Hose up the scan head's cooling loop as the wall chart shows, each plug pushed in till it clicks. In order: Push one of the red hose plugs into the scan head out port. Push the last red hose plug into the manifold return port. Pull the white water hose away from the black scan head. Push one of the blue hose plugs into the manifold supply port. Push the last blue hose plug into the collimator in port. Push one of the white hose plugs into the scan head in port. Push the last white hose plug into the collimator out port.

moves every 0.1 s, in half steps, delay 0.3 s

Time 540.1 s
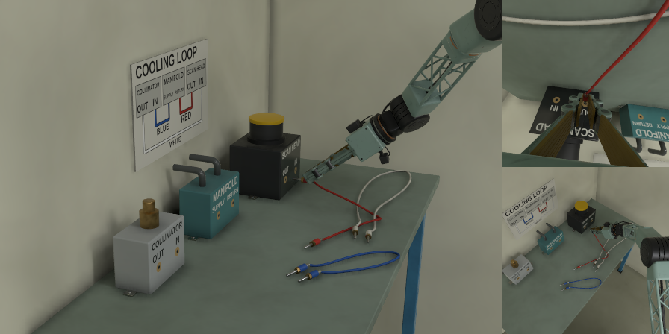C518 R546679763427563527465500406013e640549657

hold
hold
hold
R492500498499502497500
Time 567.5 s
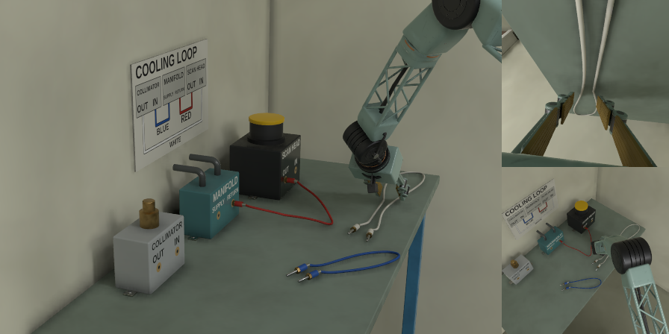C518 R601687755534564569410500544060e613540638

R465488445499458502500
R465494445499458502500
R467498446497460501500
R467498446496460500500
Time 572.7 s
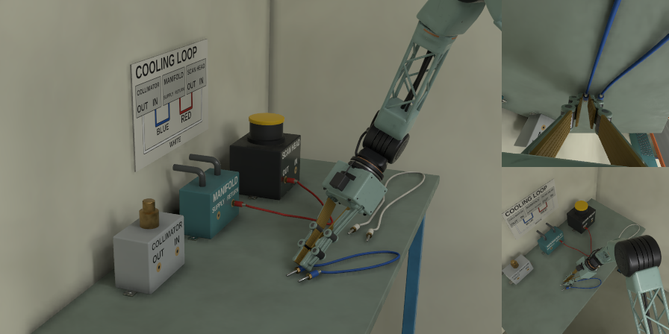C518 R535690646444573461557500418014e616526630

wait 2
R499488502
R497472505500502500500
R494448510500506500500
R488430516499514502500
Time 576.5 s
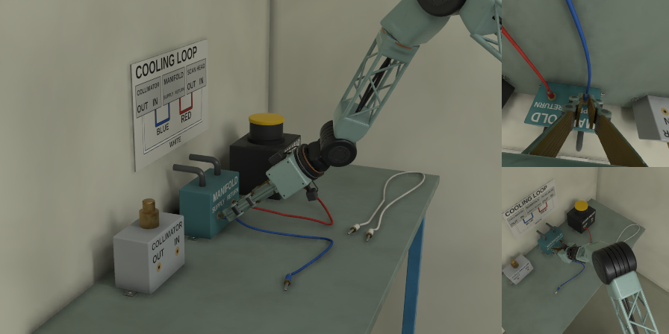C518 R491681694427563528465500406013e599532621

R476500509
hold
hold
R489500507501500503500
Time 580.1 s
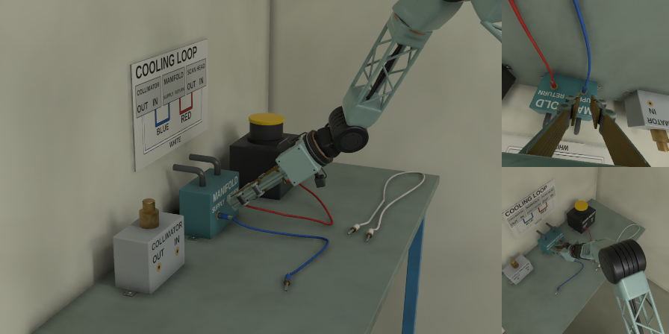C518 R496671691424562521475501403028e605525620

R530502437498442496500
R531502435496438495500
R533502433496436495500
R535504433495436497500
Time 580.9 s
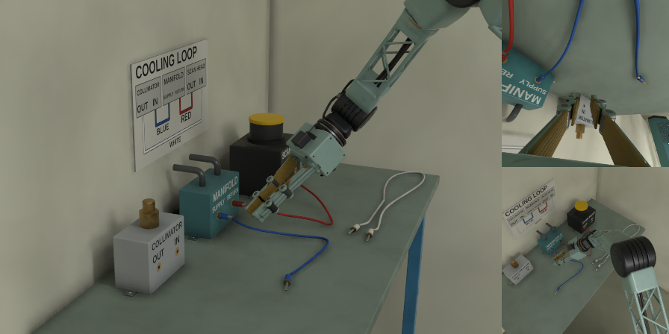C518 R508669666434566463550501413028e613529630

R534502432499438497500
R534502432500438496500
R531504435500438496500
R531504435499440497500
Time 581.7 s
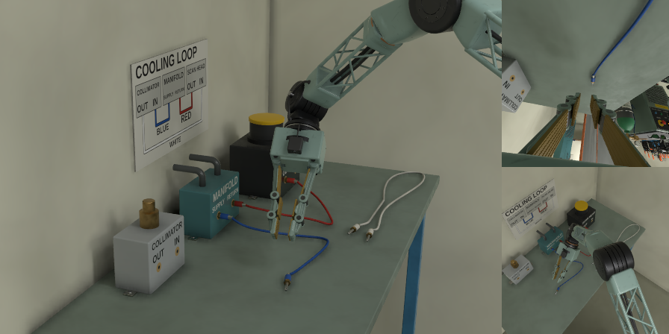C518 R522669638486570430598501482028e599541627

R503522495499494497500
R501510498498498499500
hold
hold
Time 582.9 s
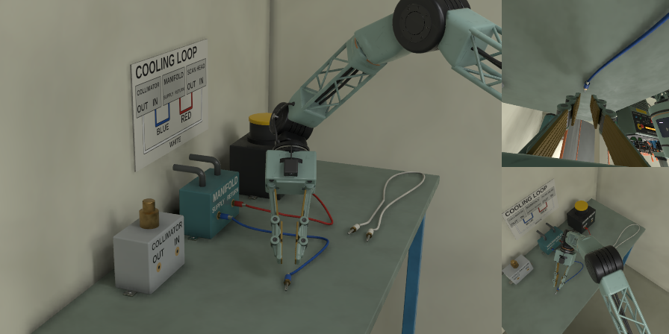C518 R524682633496570428600500495028e592550626

R502524501
R502516501
R500504500
hold
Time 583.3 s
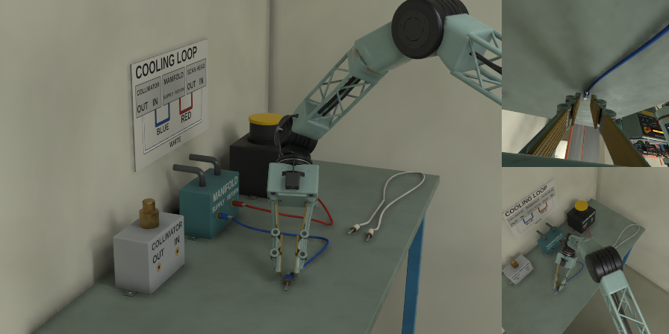C518 R524689633493570429600500491028e591554628

R500500500501500498472
hold
R500500500
hold
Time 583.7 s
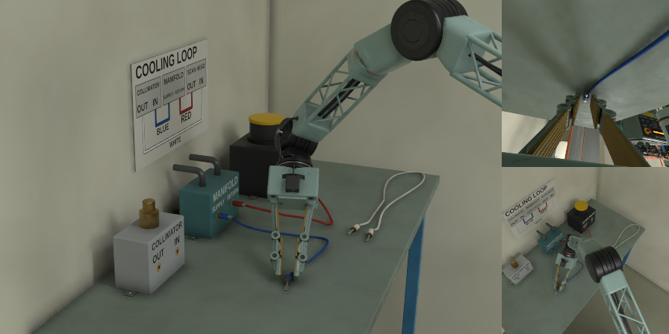C518 R524691633493570429600500491028e591554628

hold
hold
hold
hold
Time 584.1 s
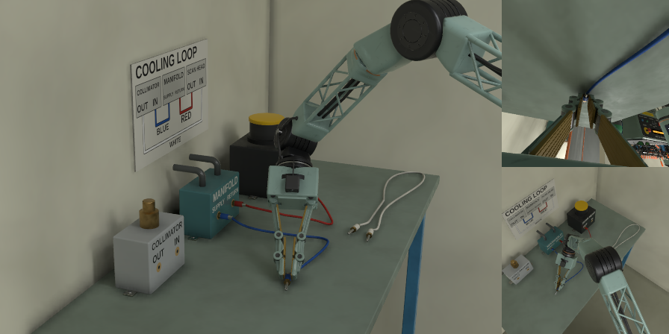C518 R524691633494570429600500491013e591554628

R497488501
R495472501
R490454501500508500500
R488444500499520502500
R488444500497534501500
R487450502497546501500
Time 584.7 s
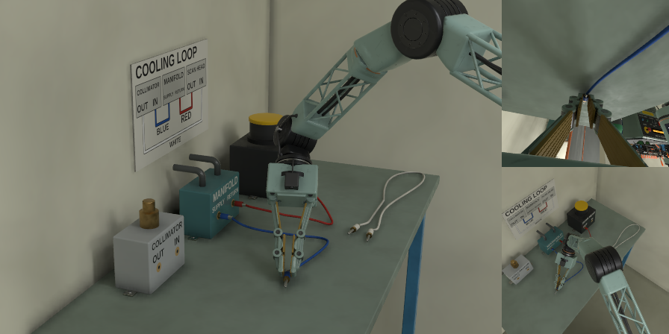C518 R523688633493570429600500490013e591553628

R483458501496550502500
R478462501498550503500
R469476501499552502500
R461488500499552502500
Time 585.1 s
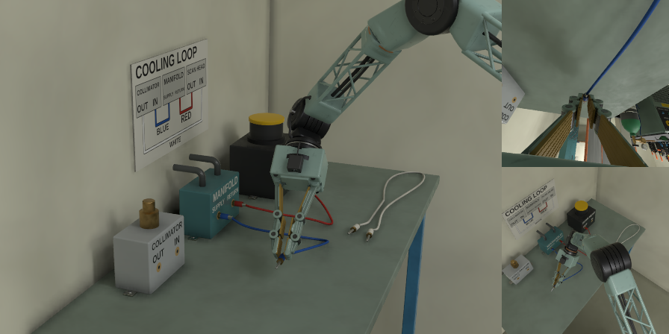C518 R521677633478570432595499468013e598539626

R458498501499552502500
R458502501499552502500
R458504501501552503500
R458504501501552503500
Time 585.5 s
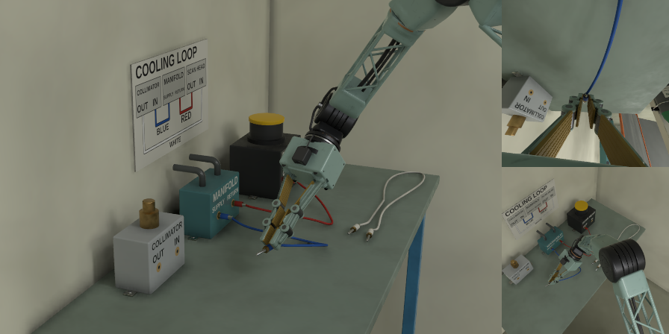C518 R514671633453568444576500436013e605526621

R459506499502552501500
R461504500502550501500
R464504497502546501500
R465504500502544501500
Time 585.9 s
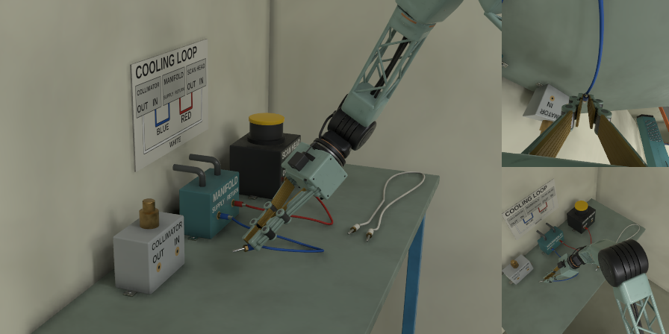C518 R505672633434566464548499412013e606519615

R466504498502542501500
R468506500503540499500
R470506499503540499500
R469506501502538501500
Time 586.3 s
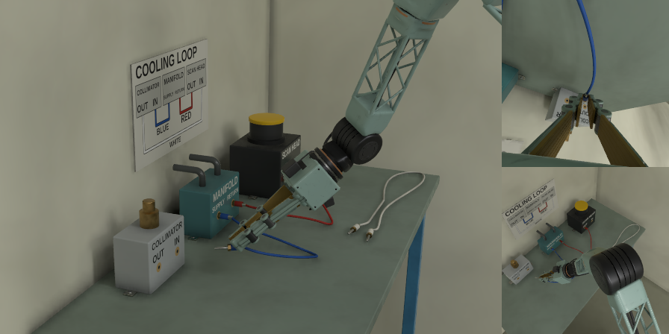C518 R497673633425565484520499402013e601514606

R469508501502538501500
R467510504504538500500
R464518506504532500500
R459526511503524499500
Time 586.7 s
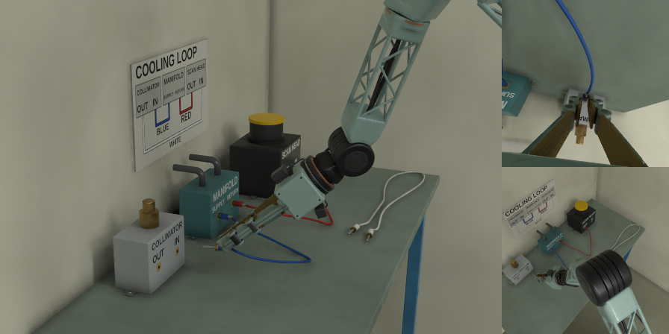C518 R490674633424564508489499401013e594513596

R461528512502514501500
R469520509
R483512506
hold
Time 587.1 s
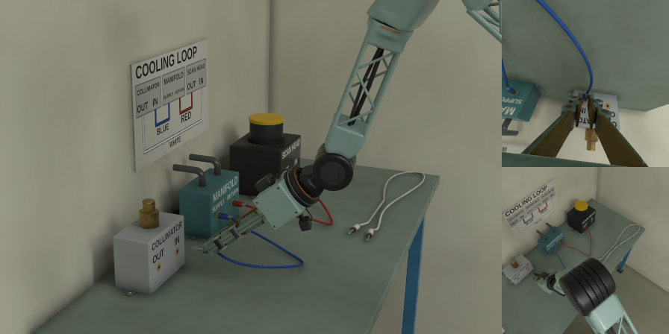C518 R482678635427564524468499405013e586516588

hold
hold
hold
hold
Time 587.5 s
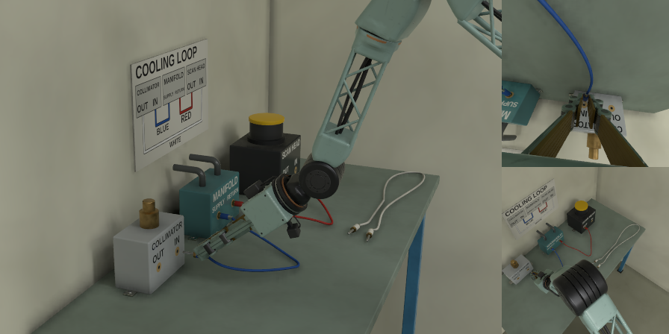C518 R478681636427563527465500406013e582520587

R494502503
R485502505501498498500
R481502505
R480500507
R482500508
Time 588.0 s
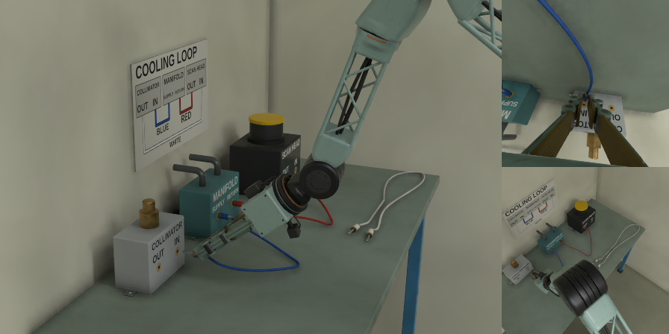C518 R478681636427563527465500406013e582520588

R482500508
R482500508
R482500508501500503500
R479500508
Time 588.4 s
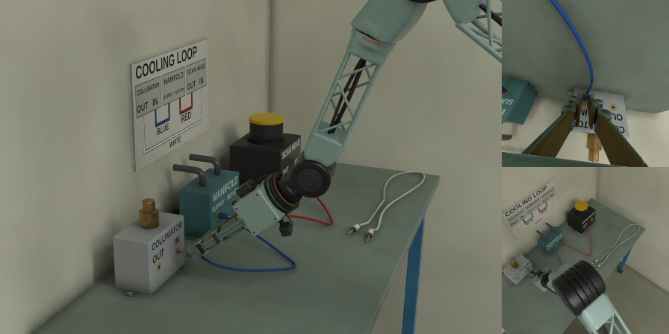C518 R473681638428564526466500406013e581522588

R479500508
R473500510501500505500
R471500510
R467500513502500508500
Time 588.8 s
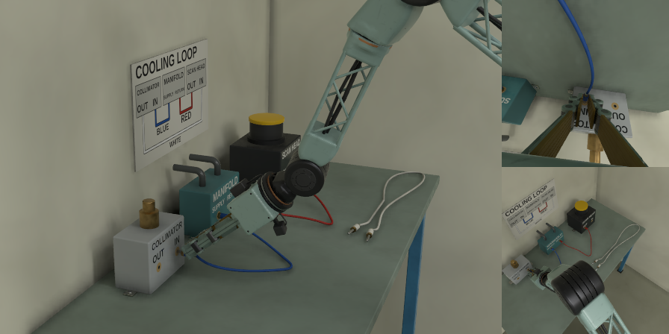C518 R471681639428564526466500406013e580523588

R471502510503500506500
R479500508
hold
hold
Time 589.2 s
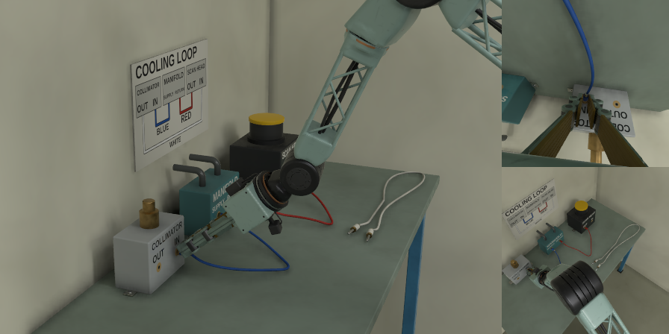C518 R468681640427564526466500406013e579524588

R488500505501500503500
R497500501502500501500
R501500498
R504500498
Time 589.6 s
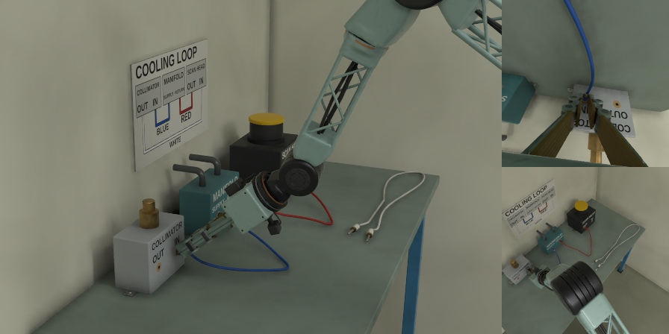C518 R467681640427564526466500406013e579525588

hold
R503500499498500499500
hold
hold
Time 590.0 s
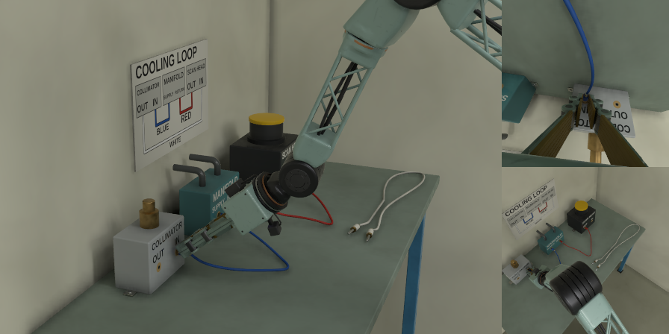C518 R468681640427563527466501406013e579524588

R500500500500500500500
hold
hold
hold
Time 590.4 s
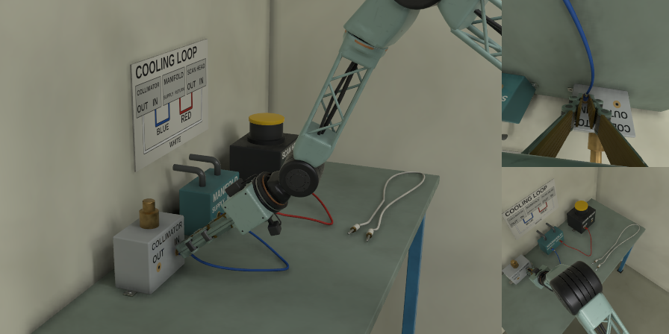C518 R468681640427563527466500406013e579524588

R500500500500500500514
hold
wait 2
R502498501
R508490498
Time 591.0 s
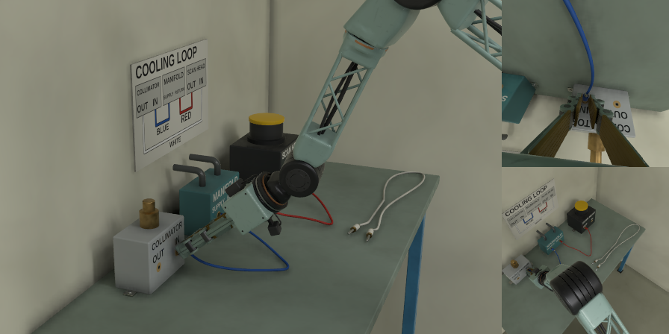C518 R468681640427563527466500406025e579525588

R516480493498498499500
R530462492498494499500
R545450494498490499500
R554456507500484500500
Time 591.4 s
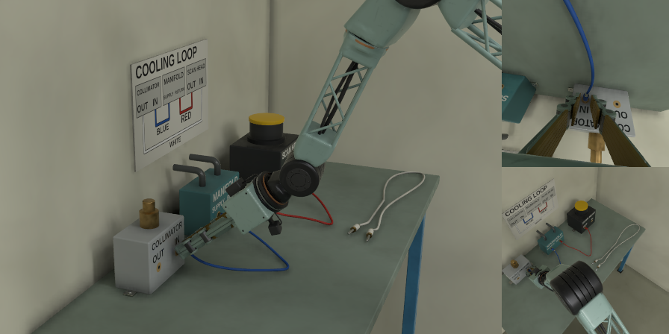C518 R468680640427563527466500406028e579524588

R558476520499476497500
R561492531497472498500
R565496536497470498500
R568498538498468499500
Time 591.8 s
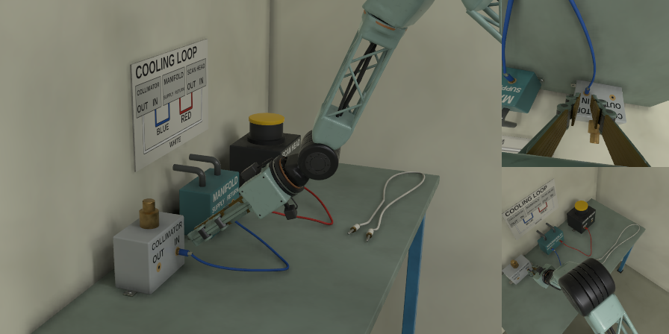C518 R477671639426563522472501404028e588515589

R571502542497468498500
R574502544497466498500
R577502546497464498500
R584504550497462498500
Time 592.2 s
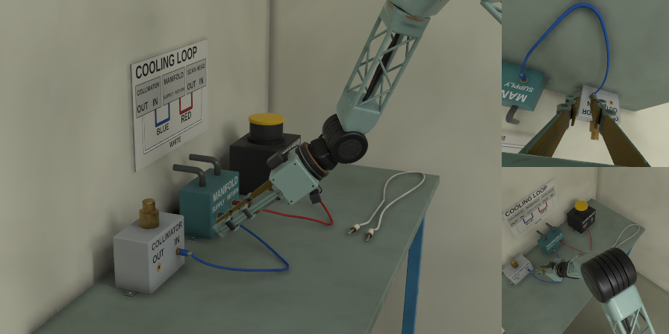C518 R490669647424564507492502400028e599513602

R590504553497460498500
R595504559498458499500
R601502562498456499500
R605502562498454496500
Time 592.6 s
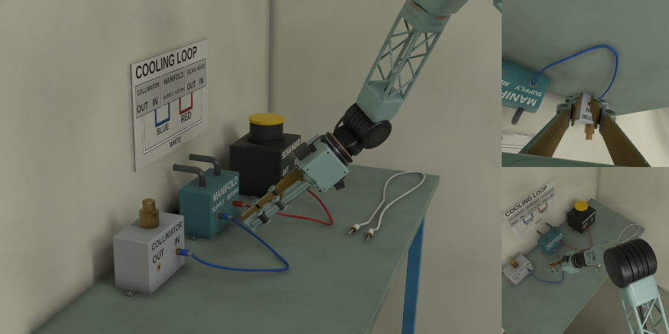C518 R507669656425565488516501401028e612515617

R607502563498454496500
R607504563499454497500
R607504566499454497500
R607504563499452497500
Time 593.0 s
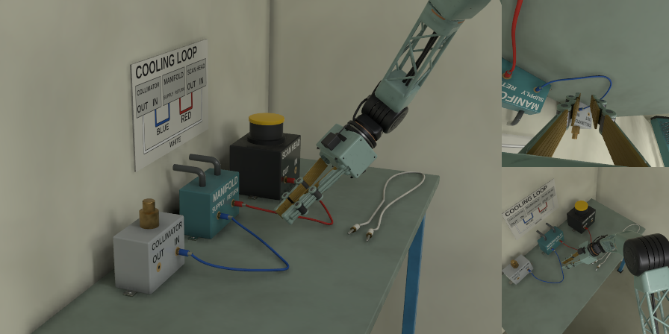C518 R528669669433566466546501411028e624523632

R607504563499452497500
R605504562499454497500
R603506561499456497500
R595510556498458499500
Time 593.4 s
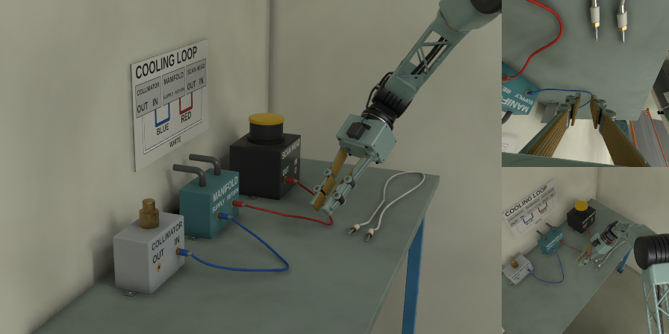C518 R550669682449568447572501431028e633535646

R579522547498464499500
R559534535499474497500
R532536517499484497500
R514532508
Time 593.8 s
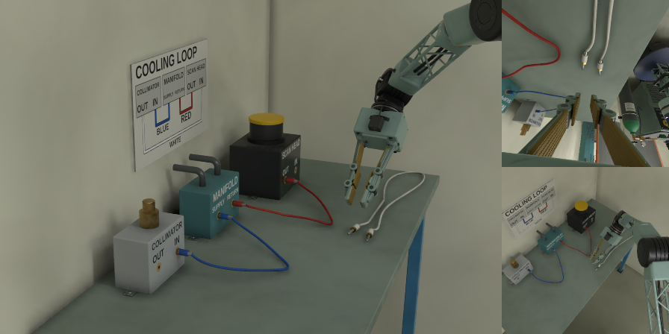C518 R570669694466569436589501454028e638551657

R503520502
R503508499501498498500
hold
R500500500
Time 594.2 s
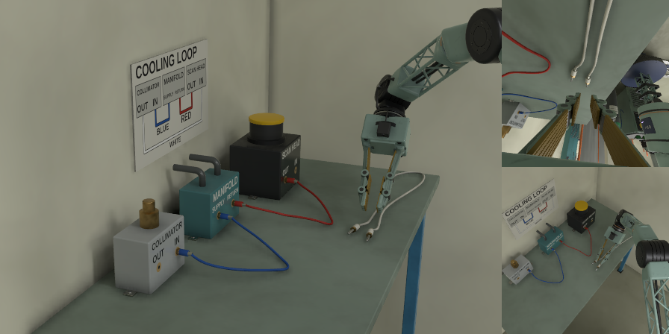C518 R580676701477568431595500468028e638563662

hold
R498512499
R499522497500498500500
R498536496
